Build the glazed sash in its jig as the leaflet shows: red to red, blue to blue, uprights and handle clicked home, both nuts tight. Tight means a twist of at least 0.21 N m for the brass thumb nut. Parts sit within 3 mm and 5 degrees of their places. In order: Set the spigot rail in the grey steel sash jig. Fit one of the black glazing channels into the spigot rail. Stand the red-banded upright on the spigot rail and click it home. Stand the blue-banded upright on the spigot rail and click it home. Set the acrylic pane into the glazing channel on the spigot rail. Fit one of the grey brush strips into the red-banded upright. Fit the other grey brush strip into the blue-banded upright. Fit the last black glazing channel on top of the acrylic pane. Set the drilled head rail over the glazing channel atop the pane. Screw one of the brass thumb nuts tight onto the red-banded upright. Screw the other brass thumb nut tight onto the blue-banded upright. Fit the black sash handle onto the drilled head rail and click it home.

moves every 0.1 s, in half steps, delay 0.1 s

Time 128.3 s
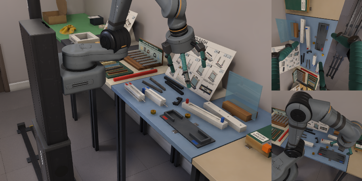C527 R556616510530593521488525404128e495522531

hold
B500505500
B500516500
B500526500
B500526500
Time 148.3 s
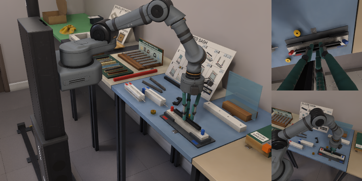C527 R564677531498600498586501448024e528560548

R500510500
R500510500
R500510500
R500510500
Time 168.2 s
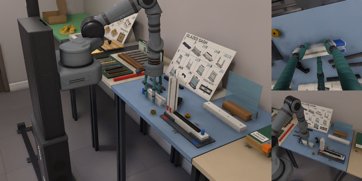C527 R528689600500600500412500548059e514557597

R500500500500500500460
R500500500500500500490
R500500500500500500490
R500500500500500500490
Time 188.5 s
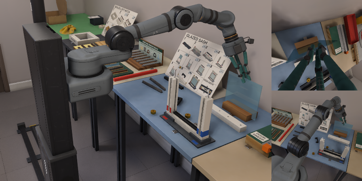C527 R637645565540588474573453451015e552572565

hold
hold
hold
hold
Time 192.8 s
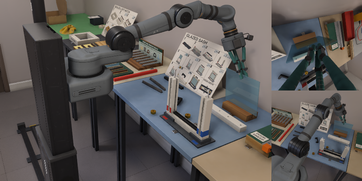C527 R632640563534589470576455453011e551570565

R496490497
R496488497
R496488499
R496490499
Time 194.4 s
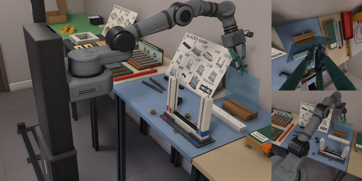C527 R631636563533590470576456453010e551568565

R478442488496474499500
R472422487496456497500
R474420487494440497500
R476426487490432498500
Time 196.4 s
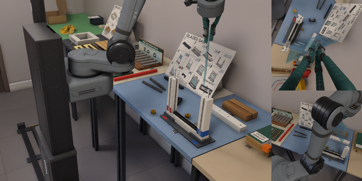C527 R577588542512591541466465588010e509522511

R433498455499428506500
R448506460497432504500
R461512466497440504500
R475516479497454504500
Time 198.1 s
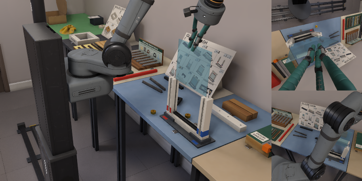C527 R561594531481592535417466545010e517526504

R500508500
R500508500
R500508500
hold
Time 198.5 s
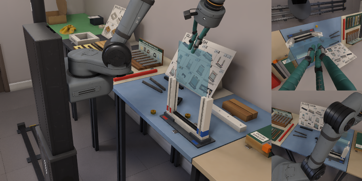C527 R562596531481592535417466545010e517526504

R498500500
hold
hold
R500524500
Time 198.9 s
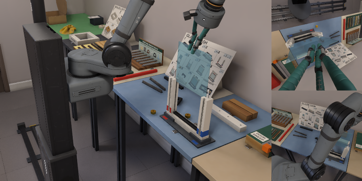C527 R561596531481592535417466545010e517526504

R500548500
R500560500
R500562500
R500562500
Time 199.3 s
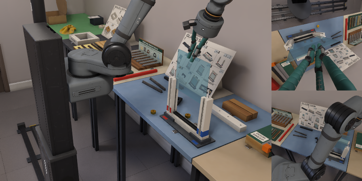C527 R562607531481592535418465545010e518527504

R500562498
R500562498
R498564498
R498562500
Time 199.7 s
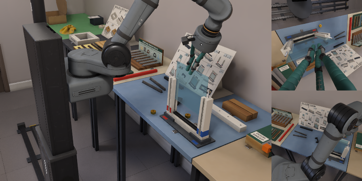C527 R562621531481592535418465545010e522529503

R498558500
R500546500
R500534500
R500516500
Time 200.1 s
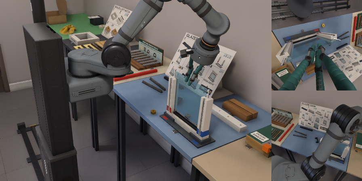C527 R562633531481592535418465545010e526532503

hold
hold
hold
R500504500
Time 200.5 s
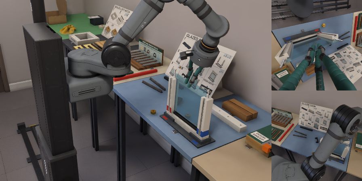C527 R562634531481592535417466545010e527533504

R500508500
R498510500
R498510500
R500510500
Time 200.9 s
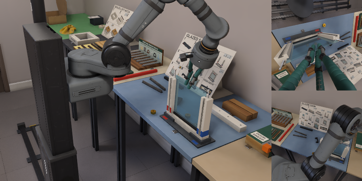C527 R561636531481592535417466545010e528534504

R500510498
R500508500
R500508500
R500510500
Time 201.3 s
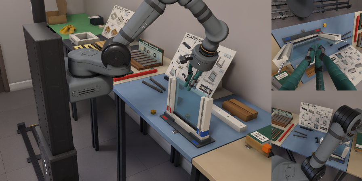C527 R561639531481592535418465545010e529534503

R500498500
hold
hold
hold
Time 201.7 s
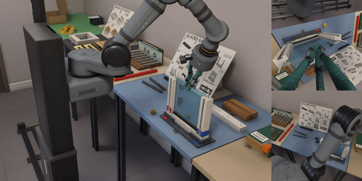C527 R562638531481592535418465545010e529534504

hold
hold
R500500500500500500515
hold
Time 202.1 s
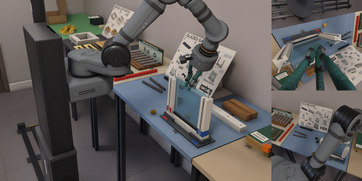C527 R562638531481592535417466545010e529534504

hold
hold
hold
hold
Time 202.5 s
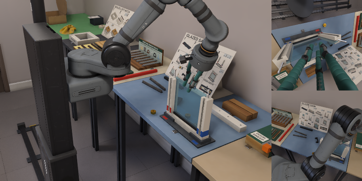C527 R561638531481592535417466545026e529534504

hold
R500480500
R500452500
R500434500
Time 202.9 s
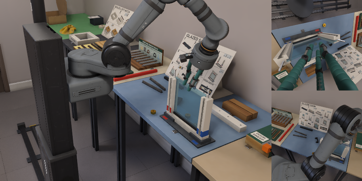C527 R562635531481592535417466545025e528534504

R498428500
R500438500
R500454500
R500476500
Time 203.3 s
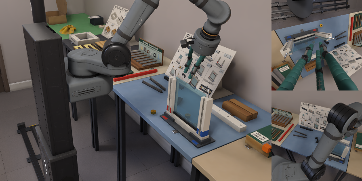C527 R561621531481592535417466545025e522529504

R500492500
hold
hold
B500502500
B500512500
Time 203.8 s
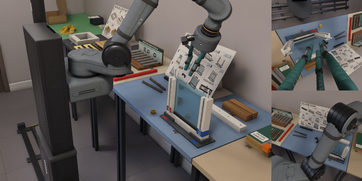C527 R561619531481592535417466545025e521529504

B499526500
B499540499
B500551499
B500557500
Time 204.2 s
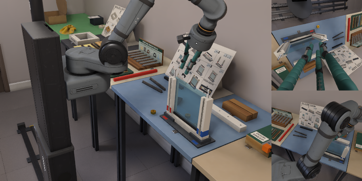C527 R557619538481591535418465545025e516529512

B500559500
B499555499
B499546499
B500534500
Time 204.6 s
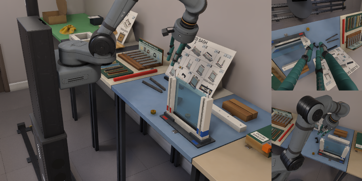C527 R544619561481592535418466545025e504529534

B500520500
hold
hold
hold
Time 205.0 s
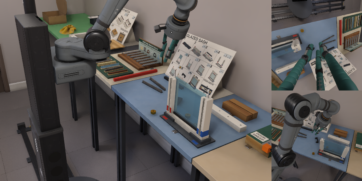C527 R539619570481592535418466545025e499529543

hold
hold
hold
hold
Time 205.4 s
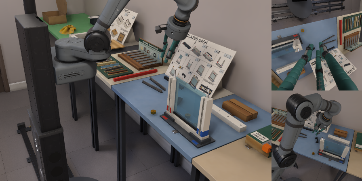C527 R539619569481592535418466545025e499529542

hold
hold
R502502502
R505504507
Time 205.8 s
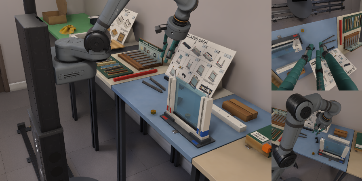C527 R539619569481592535418466545025e499529542

R510508510498500500500
R516510515498500498500
R519514520498498498500e516502525
R522518524496498497500e520502534
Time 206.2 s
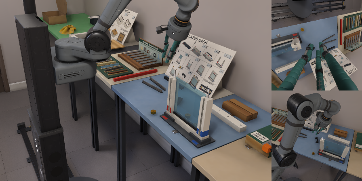C527 R542621571481592534417467545025e501530544

R525522533494500497500e522504536
R528522536495500495500e521506538
R527524540497498493500e522506545
R528528546495498493500e523508551
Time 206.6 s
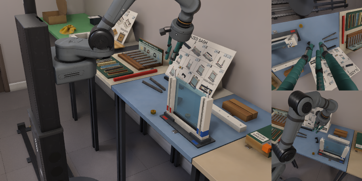C527 R547625577483593531416470545025e506531552

R527532552495498495500e522510557
R526532556495498493500e520510560
R524534559493498493500e515510564
R519534562493498493500e510510567
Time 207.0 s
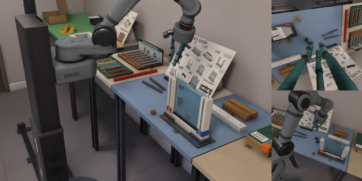C527 R553632588486595528414474545025e511533563

R515536566494498491500e505512572
R510538569494500491500e499512573
R504538570494498491500e495512574
R498538569496498491500e490514575
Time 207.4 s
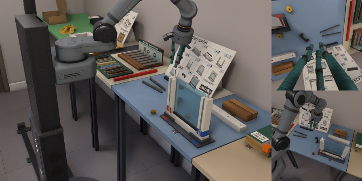C527 R556640603491597524413481545025e513536579

R492538568496498489500e482514574
R486538567494498489500e477514571
R480536564494498491500e473516568
R475536559496498491500e468516563
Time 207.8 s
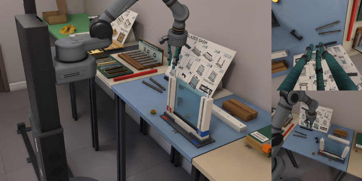C527 R555649617498598520411489544025e511540594

R472536554496498489500e463514558
R467534549496498491500e460516554
R465532545496498491500e459518549
R464530540497498491500e458516541
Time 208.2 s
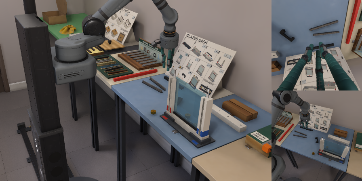C527 R549656629504598517410496543025e503544607

R461530534497498491500e455518537
R462526528497498491500e456514531
R463524524497498491500e461512525
R466524518497498493500e460516521
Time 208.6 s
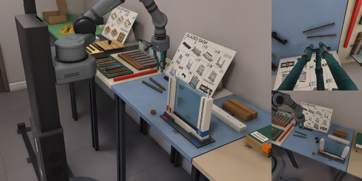C527 R541663637510598516409502541025e494547615

R467522514497498495500e464514518
R470518511497498493500e469510515
R474518508e468508508
R477514506499500496500e474510508
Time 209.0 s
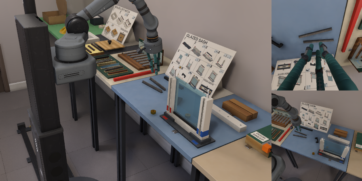C527 R534668640514598514409508540025e486550619

R481510505499500496500e479504506
R485508503e481502503
R490508500
R492506501500500500500
